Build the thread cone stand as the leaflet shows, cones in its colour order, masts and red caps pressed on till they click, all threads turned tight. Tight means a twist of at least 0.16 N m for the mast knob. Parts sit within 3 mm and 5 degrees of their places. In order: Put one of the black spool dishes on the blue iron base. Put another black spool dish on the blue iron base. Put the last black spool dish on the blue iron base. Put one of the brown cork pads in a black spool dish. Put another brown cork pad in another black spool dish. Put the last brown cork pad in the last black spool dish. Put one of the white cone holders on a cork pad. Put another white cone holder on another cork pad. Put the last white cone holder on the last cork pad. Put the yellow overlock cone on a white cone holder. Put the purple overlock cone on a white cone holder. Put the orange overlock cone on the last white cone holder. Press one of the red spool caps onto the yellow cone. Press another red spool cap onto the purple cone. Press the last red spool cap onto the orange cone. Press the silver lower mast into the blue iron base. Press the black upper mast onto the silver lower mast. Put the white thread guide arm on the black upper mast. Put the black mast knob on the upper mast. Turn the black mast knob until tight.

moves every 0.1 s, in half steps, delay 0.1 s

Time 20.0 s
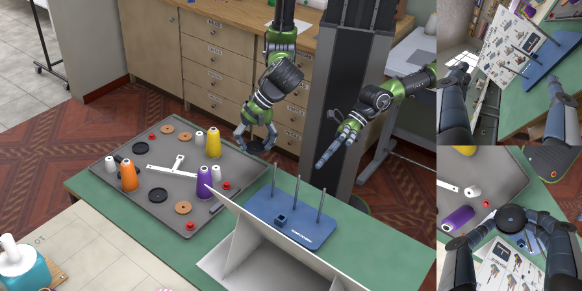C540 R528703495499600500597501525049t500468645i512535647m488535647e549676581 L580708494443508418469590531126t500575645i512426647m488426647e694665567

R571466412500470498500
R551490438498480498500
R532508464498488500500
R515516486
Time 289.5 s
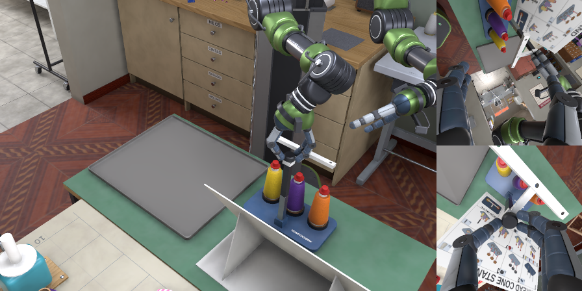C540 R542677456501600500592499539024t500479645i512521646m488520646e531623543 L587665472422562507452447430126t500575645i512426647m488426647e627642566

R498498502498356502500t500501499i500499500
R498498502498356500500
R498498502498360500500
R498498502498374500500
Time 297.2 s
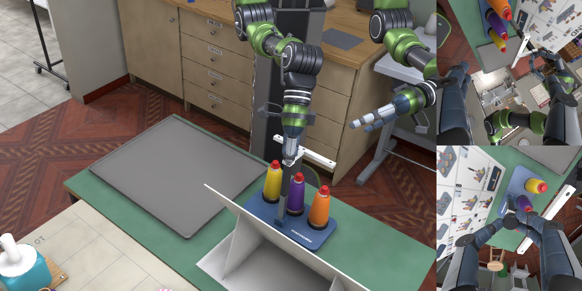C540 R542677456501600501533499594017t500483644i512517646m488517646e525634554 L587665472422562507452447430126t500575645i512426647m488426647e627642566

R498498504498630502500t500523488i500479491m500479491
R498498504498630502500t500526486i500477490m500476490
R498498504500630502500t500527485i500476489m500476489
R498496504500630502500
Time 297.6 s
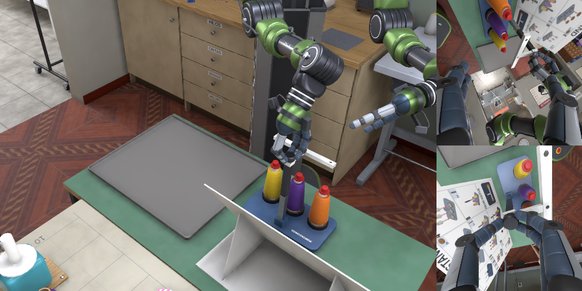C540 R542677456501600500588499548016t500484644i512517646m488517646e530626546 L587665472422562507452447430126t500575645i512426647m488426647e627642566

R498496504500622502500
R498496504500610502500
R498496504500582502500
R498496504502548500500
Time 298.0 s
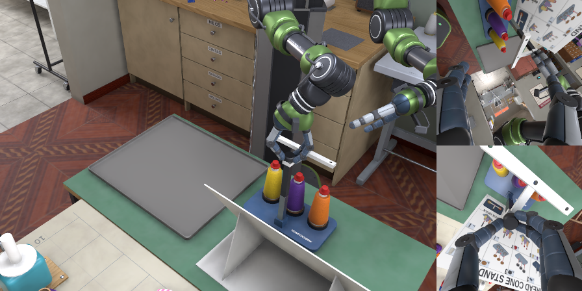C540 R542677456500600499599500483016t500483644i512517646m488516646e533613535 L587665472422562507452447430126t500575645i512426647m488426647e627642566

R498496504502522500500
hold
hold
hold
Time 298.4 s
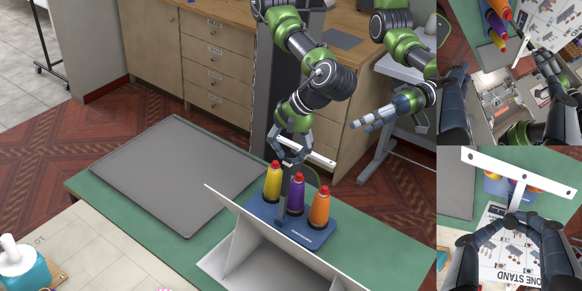C540 R541677456500600500595500469016t500483644i512517646m488517646e533611533 L587665472422562507452447430126t500575645i512426647m488426647e627642566

R500496502500496500500t500521490i500482493m500482493
R500496502500486500500t500507497i500494498m500494498
R500496502500450500500t500499500i500501500m500501500
R500498500500408500500t500498500i500502500m500502500
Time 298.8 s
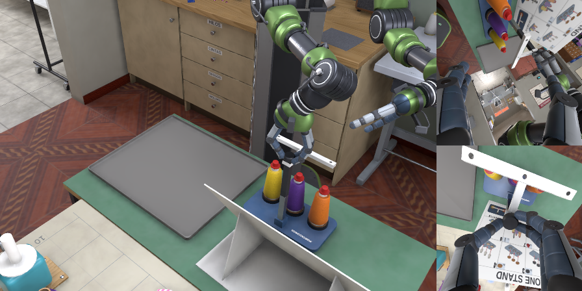C540 R542677456500600500598500482020t500481645i512518646m488517646e533612535 L587665472422562507452447430126t500575645i512426647m488426647e627642566

R500498500500374500500t500498500i500503500m500504500
R498498502500360500500m500503500
R498498504500356500500
R498498504498356500500
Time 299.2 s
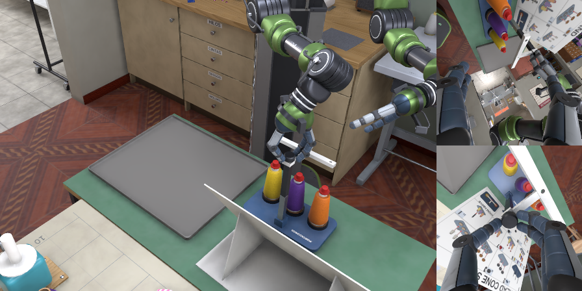C540 R542677456501600501583499556024t500479645i512521646m488520646e530626546 L587665472422562507452447430126t500575645i512426647m488426647e627642566

R498498502498356500500
R498498502496358500500
R498498500496372500500
R498498500496392500500
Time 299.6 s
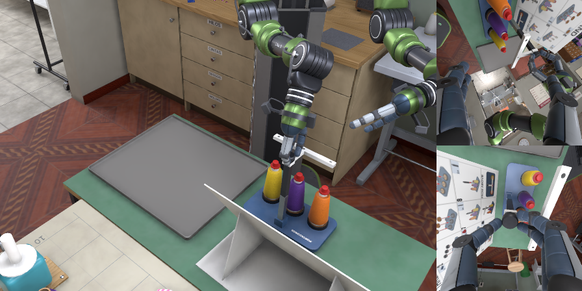C540 R542677456500600501527499596024t500479644i512521646m488520646e524635555 L587665472422562507452447430126t500575645i512426647m488426647e627642566

R498498500498430500500t500499500i500501500m500502500
hold
Rm500501500
hold
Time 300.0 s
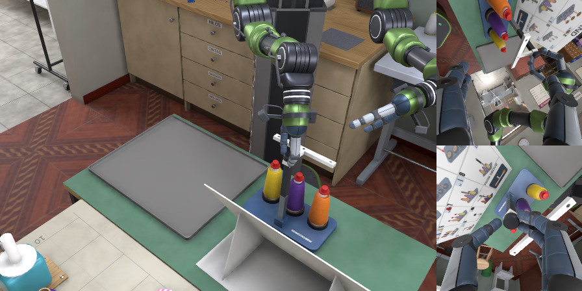C540 R542677455499600500497500600027t500478645i512522646m488522646e522636556 L587665472422562507452447430126t500575645i512426647m488426647e627642566

hold
Rt500502501i500497500m500497500
Rt500503501i500496500m500496500
Rt500503501
Rt500504500i500501500m500499500
Rt500505500m500501500
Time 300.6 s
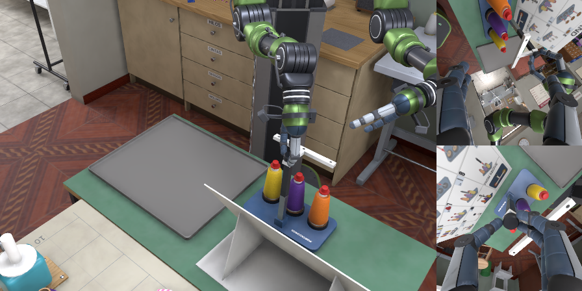C540 R542677455500600500497500600021t500483646i512521647m488521647e522636557 L587665472422562507452447430126t500575645i512426647m488426647e627642566

Rt500506498i500495499m500495499
Rt500516493i500484495m500485495
Rt500525486i500475490m500476490
R500498504500502500500t500527484i500475489m500475489
R500498504500522500500t500527484m500475489
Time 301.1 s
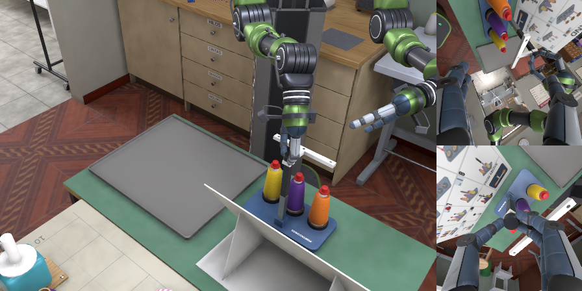C540 R542677455500600500498500600016t500485644i512518646m488518646e522636557 L587665471422562507452447430126t500575645i512426647m488426647e627642566

R498496504500548500500t500527485i500476490
R498496504500582500500
R498496504498606500500
R498496504498622500500
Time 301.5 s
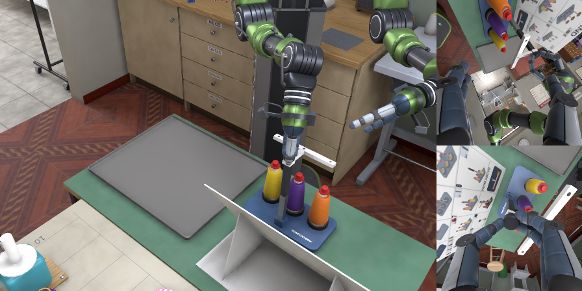C540 R542677456500600501541499591016t500484644i512518646m488518646e525634555 L587665471422562507452447430126t500575645i512426647m488426647e627642566

R498496504498628500500
R498496504498630502500
R500496504500630502500
R501496506500630502500
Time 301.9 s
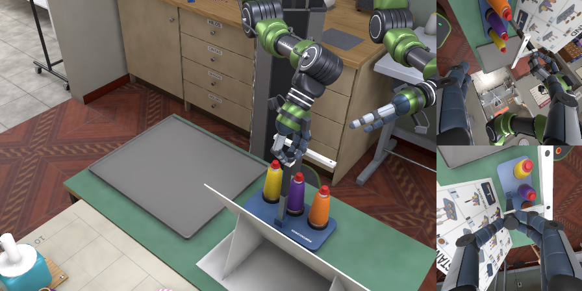C540 R541677456501600500591499541016t500484644i512518646m488518646e530627547 L587665472422562507452447430126t500575645i512426647m488426647e627642566

R501496506500628502500
R501496506500618502500
R500496504500600502500
R500496504500566502500
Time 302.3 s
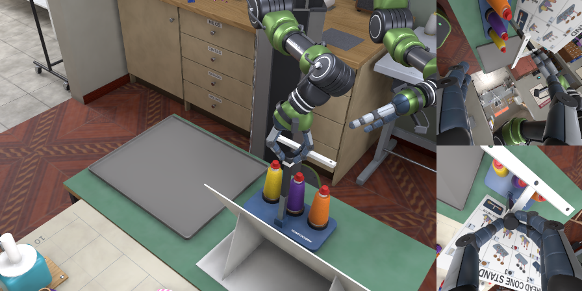C540 R541677456500600499599499484016t500484644i512517646m488517646e532615536 L587665472422562507452447430126t500575645i512426647m488426647e627642566

hold
hold
hold
hold
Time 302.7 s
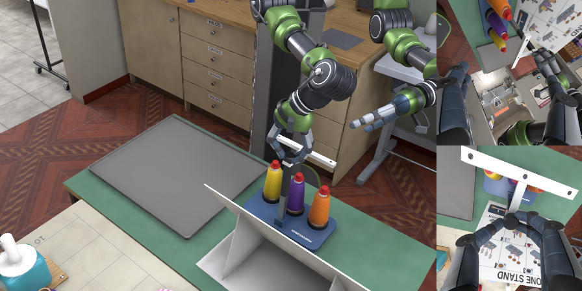C540 R541677456500600499595500469016t500484644i512517646m488517646e533611534 L587665472422562507452447430126t500575645i512426647m488426647e627642566

R500496502502498500500t500521490i500482493m500482493
R500496502502488500500t500507497i500494498m500494498
R502496502500450500500t500499500i500501500m500501500
R502498502500408500500t500498500i500502500m500502500
R500498502500374500500t500498500i500503500m500504500
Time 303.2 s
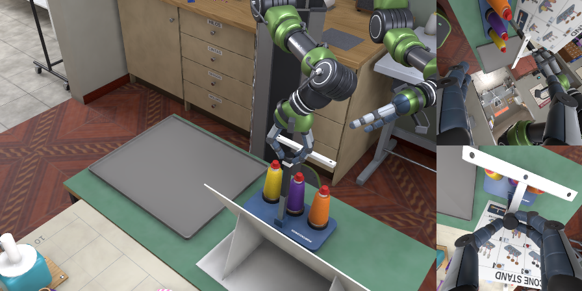C540 R542677456500600500599500490021t500481645i512519646m488518646e533616537 L587665471422562507452447430126t500575645i512426647m488426647e627642566

R500498502500360500500
R498498502498356500500m500502500
R498498502498356500500t500501499
R498498502498356500500
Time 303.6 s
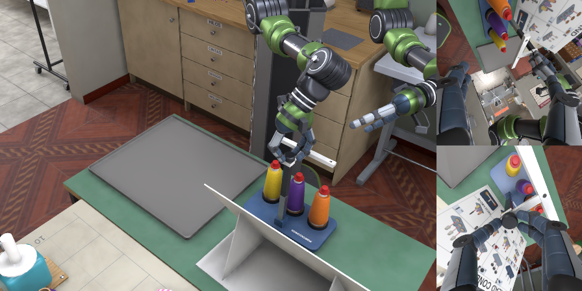C540 R542677456501600501583499556025t500479645i512521646m488521646e529629549 L587665472422562507452447430126t500575645i512426647m488426647e627642566

R498498502498358500500t500501499
R498498502496372500500
R498498500496392500500t500501500
R500498500496430500500t500501500
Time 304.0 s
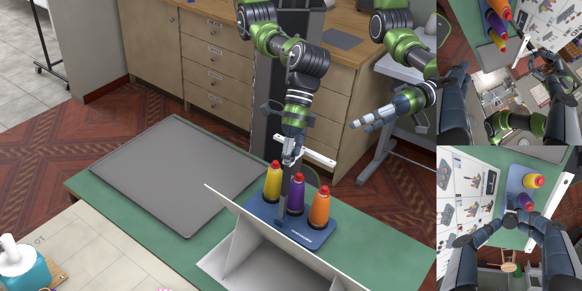C540 R542677456500600501520499598024t500480644i512521646m488521646e523635556 L587665472422562507452447430126t500575645i512426647m488426647e627642566

R500498500498464500500
hold
R498498502i500499500
hold
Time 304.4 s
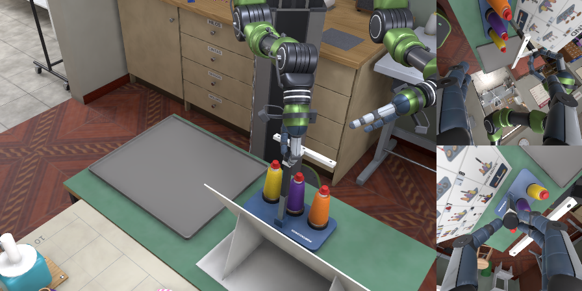C540 R542677455499600500497500600024t500480644i512522646m488521646e522636557 L587665472422562507452447430126t500575645i512426647m488426647e627642566

hold
Rt500501502i500501501m500497501
hold
Rt500502501m500496500
Rt500505500m500500499
Rt500505498i500496499m500496499
Rt500512495i500489497m500490497
Rt500517492i500485495m500484495
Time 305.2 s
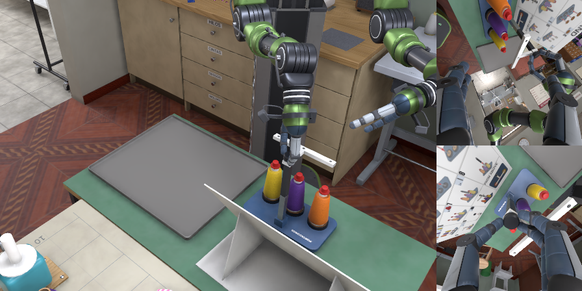C540 R542677455500600500497500600020t500483645i512521647m488519647e522636557 L587665472422562507452447430126t500575645i512426647m488426647e627642566

Rt500514494i500488496m500486495
R498498504500512500500t500517492i500487495m500484494
R496496504500534500500t500519491i500485494m500482493
R496496504500564500500
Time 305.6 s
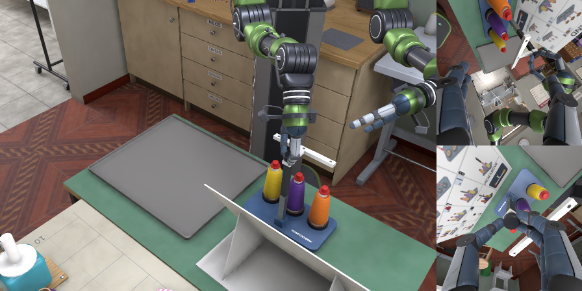C540 R542677455500600500500500600018t500484645i512520646m488518646e522636557 L587665472422562507452447430126t500575645i512426647m488426647e627642566

R496496504500594500500i500485495
R496496504500614500500t500521490i500484495m500481493
R496496504500626500500t500524488i500482494m500479492
R496496504498630500500t500526486i500480492m500477490
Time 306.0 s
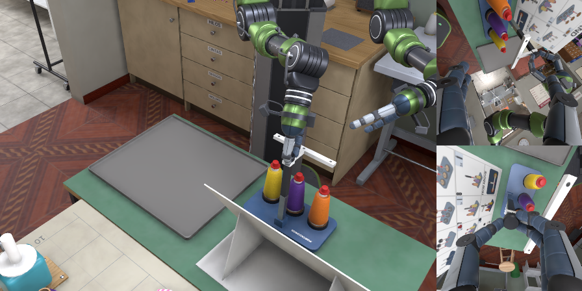C540 R542677456501600501549499587017t500484645i512519646m488518646e526632553 L587665471422562507452447430126t500575645i512426647m488426647e627642566

R498496504498630502500t500528484i500479491m500476489
R499496506500630502500
R499496506500630502500t500527485
R499496506500624502500
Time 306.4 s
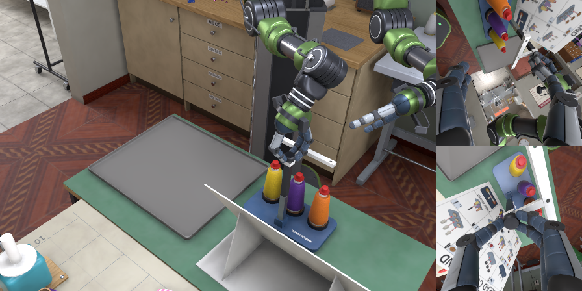C540 R541678456501600500597499523017t500485644i512519646m488518646e531623543 L587665472422562507452447430126t500575645i512426647m488426647e627642566

R499496506500610502500
R499494506502582502500
R500494504502548500500
R500494504
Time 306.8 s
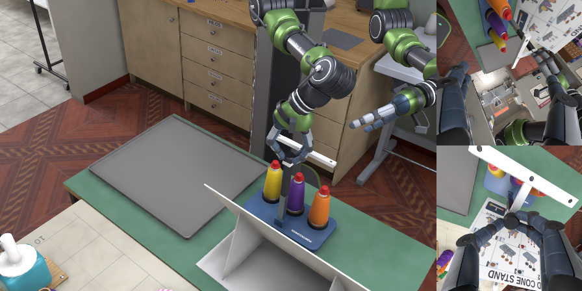C540 R541678456500600500596500471017t500484644i512519646m488517646e533612534 L587665472422562507452447430126t500575645i512426647m488426647e627642566

Rt500524487i500481492m500479491
Rt500527485i500479491m500476489
hold
Rt500519491i500485495m500483494
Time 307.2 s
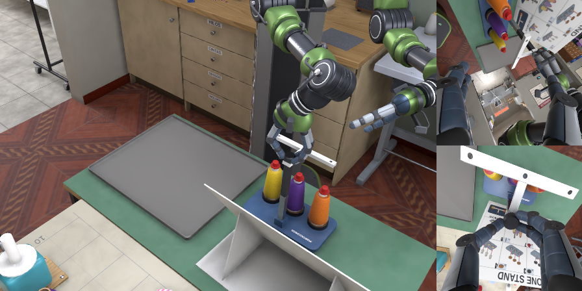C540 R541677456500600500595500469017t500484644i512519646m488517646e533611534 L587665472422562507452447430126t500575645i512426647m488426647e627642566

R500496504500498500500t500507497i500495498m500494498
R500496504500488500500t500499500i500501500m500501500
R500496502500450500500t500498500i500502500m500502500
R500498502500408500500t500498500i500503500m500504500
R498498502500374500500m500503500
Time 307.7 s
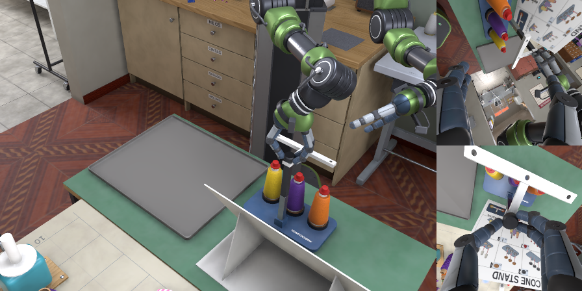C540 R542677456501600500600499499024t500480645i512521646m488520646e532615537 L587665472422562507452447430126t500575645i512426647m488426647e627642566

R498498502498360502500i500501500m500502500
R498498502498356502500
R498498502498356502500t500501499i500499500
R498498502498356500500
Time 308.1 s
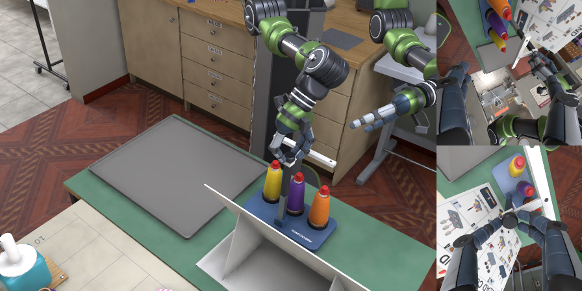C540 R542677456500600501576499565025t500480645i512522646m488521646e529629549 L587665472422562507452447430126t500575645i512426647m488426647e627642566

R498498502498360500500
R498498502498372500500
R498498500496392500500
R498498500496430498500
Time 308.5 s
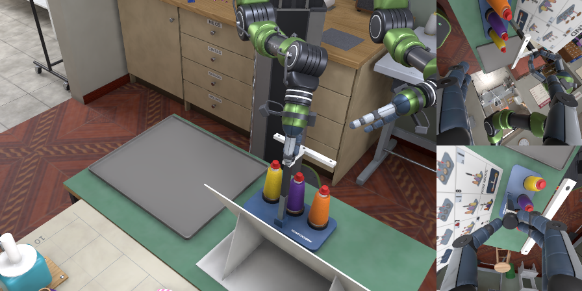C540 R542677456499600501513499599024t500480644i512521646m488521646e523635556 L587665472422562507452447430126t500575645i512426647m488426647e627642566

R498498502498464498500
hold
Rt500498501
hold
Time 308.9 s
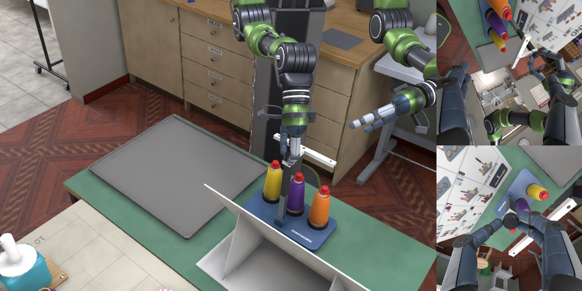C540 R542677456500600500497500600025t500479645i512521646m488521646e522636557 L587665472422562507452447430126t500575645i512426647m488426647e627642566

hold
Rt500503501i500496501m500496501
hold
Rt500504500i500496500m500495500
Rt500501500i500499500m500499500
Rt500511495i500491496m500491496
Rt500523489i500482492m500482492
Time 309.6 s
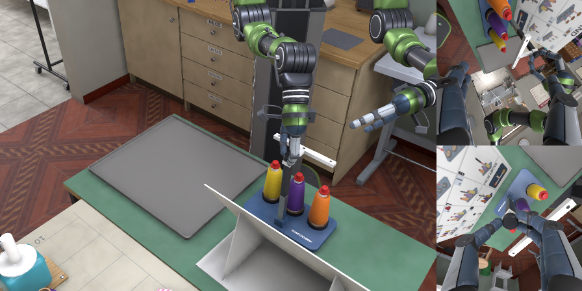C540 R542677456500600500497500600020t500481645i512518647m488518647e522636557 L587665472422562507452447430126t500575645i512426647m488426647e627642566

Rt500530484i500475489m500475489
Ri500477490
R500496502500512500500t500527485
R500496502500534500500m500477490
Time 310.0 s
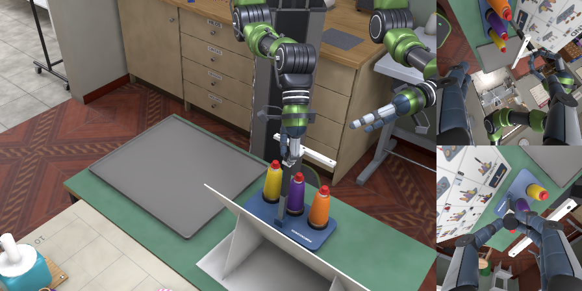C540 R542678456500600500498500600016t500483644i512517646m488517646e522636557 L587665471422562507452447430126t500575645i512426647m488426647e627642566

R498496502500564500500
R498496502498594500500
R498496502498616500500
R498496502498626502500
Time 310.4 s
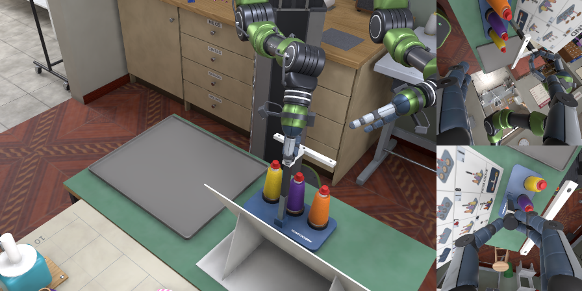C540 R542678456501600501549499587016t500484644i512517646m488517646e525634554 L587665472422562507452447430126t500575645i512426647m488426647e627642566

R498496502498630502500
R498496502500630502500
R498496504500630502500
R498496504500630502500
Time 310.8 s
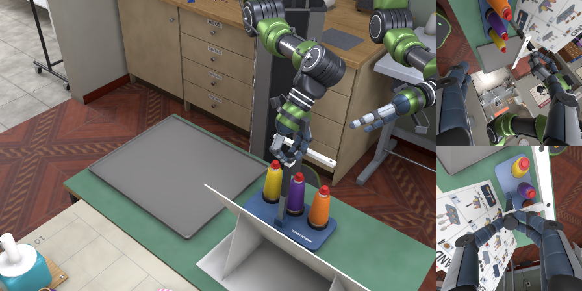C540 R542678456501600500595499532016t500484644i512517646m488517646e530625546 L587665472422562507452447430126t500575645i512426647m488426647e627642566

R498496504500622502500
R498496504500610502500
R498496504500582502500
R498494504502550502500
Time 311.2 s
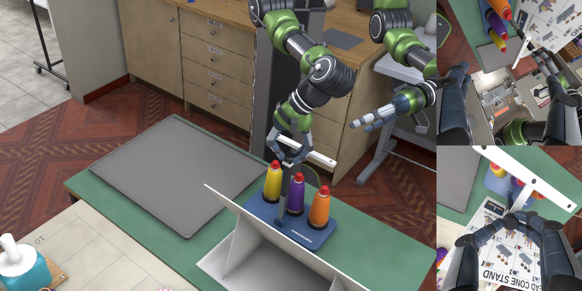C540 R541678456500600499597500474016t500484644i512517646m488517646e533613535 L587665472422562507452447430126t500575645i512426647m488426647e627642566

hold
hold
hold
hold
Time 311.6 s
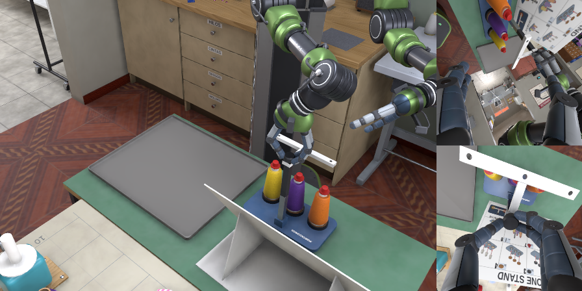C540 R541678456500600500595500469016t500484644i512517646m488517646e533610533 L587665472422562507452447430126t500575645i512426647m488426647e627642566

R500496502500496500500t500514494i500488496m500488496
R500496502500486500500t500499500i500499500m500499500
R500496502500448500500t500499500i500501500m500501500
R500498500500408498500t500498500i500503500m500503500
R498498500500374500500i500503500m500503500
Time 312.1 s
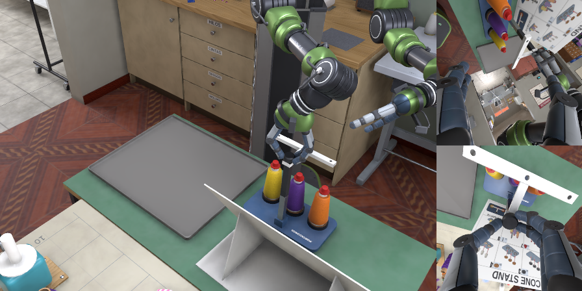C540 R542677456500600500600500490022t500480645i512519646m488518646e533615537 L587665472422562507452447430126t500575645i512426647m488426647e627642566

R498498502500360500500
R498498504498356502500
R498498504498356500500t500500499i500500499
R498498502498356500500
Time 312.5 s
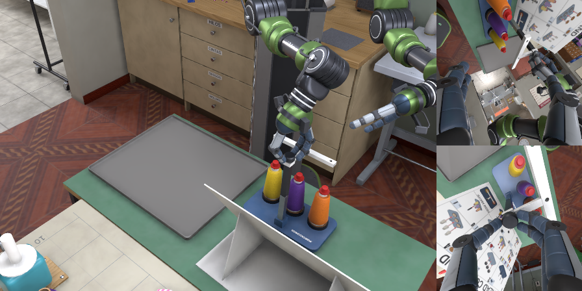C540 R542677456500600501569499572024t500479644i512521646m488520646e529629549 L587665472422562507452447430126t500575645i512426647m488426647e627642566

R498498502498360500500
R498498500498372500500
R498498500496392500500
R498498500498430500500
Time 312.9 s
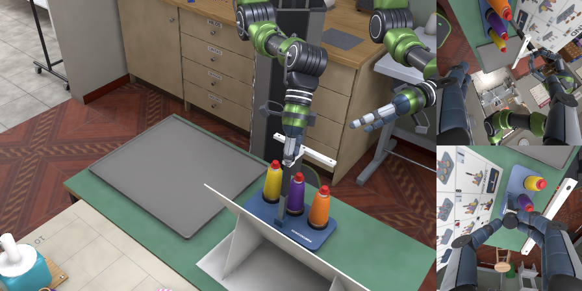C540 R542677456499600501513499599024t500479644i512521645m488520646e523635556 L587665472422562507452447430126t500575645i512426647m488426647e627642566

R498498502498464498500t500501501
hold
hold
hold
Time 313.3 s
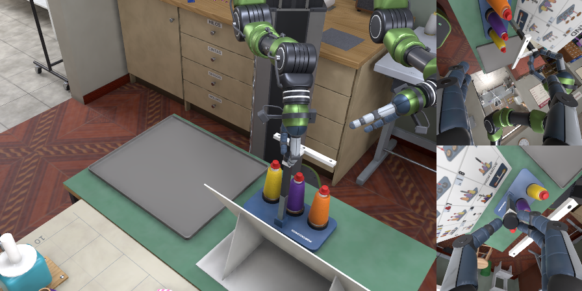C540 R542677455500600500497500600024t500480645i512521645m488520646e522636557 L587665472422562507452447430126t500575645i512426647m488426647e627642566

R498498502500500500500
hold
Rt500503501i500498501m500496500
hold
Rt500503501i500497501m500499500
Rt500498500i500496500m500501500
Rt500511495i500492497m500491497
Rt500522490i500485494m500482493
Rt500523490i500485494
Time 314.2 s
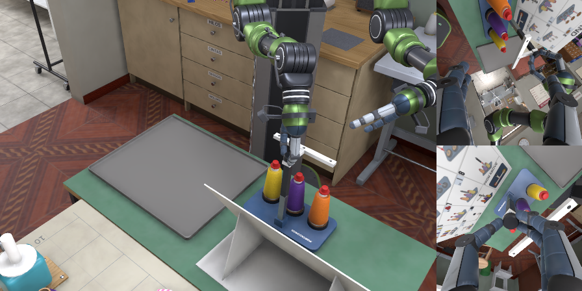C540 R542677455500600500497500600017t500484644i512518646m488518646e522636557 L587665472422562507452447430126t500575645i512426647m488426647e627642566

R500498502t500521491m500483494
R500498502500512500500t500520491i500485494
R498498502500534500500
R498498504500566500500
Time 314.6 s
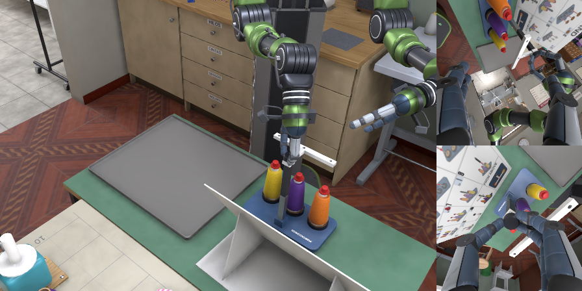C540 R542677455500600500503500600017t500484644i512518646m488518646e522636556 L587665472422562507452447430126t500575645i512426647m488426647e627642566

R498498504500594500500
R498498504498616500500
R498498502498626502500t500521490i500484494m500482493
R498498504498630502500t500524488i500482493m500480492
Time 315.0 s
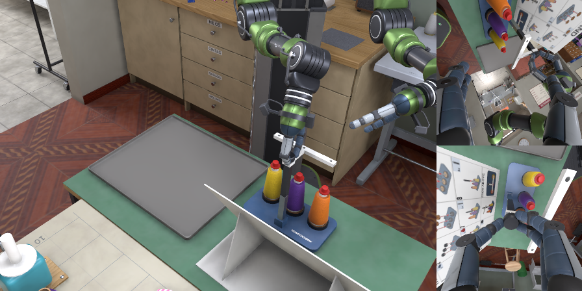C540 R542678456501600500564499577017t500484644i512518646m488518646e526632553 L587665472422562507452447430126t500575645i512426647m488426647e627642566

R498498504500630502500t500526486i500480492m500478491
R498498504500630502500t500528485i500478491m500477490
R500498504500630502500
R500496504500622502500t500527485
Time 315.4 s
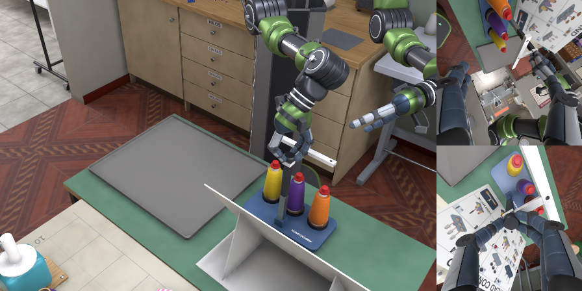C540 R541678456501600499599499514016t500484644i512518646m488517646e531622543 L587665472422562507452447430126t500575645i512426647m488426647e627642566

R500496504500610502500
R500496504502582502500
R500496504502550502500
hold
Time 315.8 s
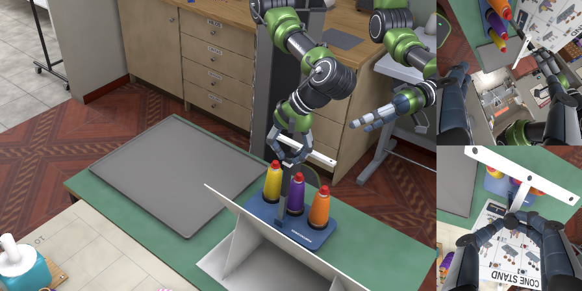C540 R541678456500600500596500472016t500484644i512518646m488517646e533611534 L587665472422562507452447430126t500575645i512426647m488426647e627642566

hold
hold
hold
R500496502500496498500t500515494i500489496m500488496
R500496502500486498500t500499500i500499500m500499500
